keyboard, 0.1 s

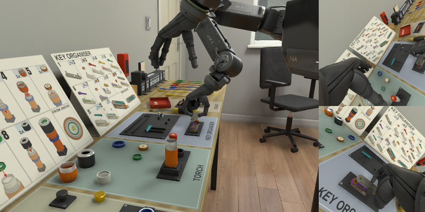R 116 266 803, -2 100 -5, -95 0 30, 9, tips 15 24 91, 15 53 92, 6 38 53, -9 35 47, -18 35 43. L 40 65 611, 0 100 0, 80 0 -59, 81, tips 13 10 103, 18 -89 104, 3 -90 105, -11 -90 102, -24 -88 86. Base. Camera 307, 0 27 96, 100 1 0

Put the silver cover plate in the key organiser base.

R> f3 s1 x9
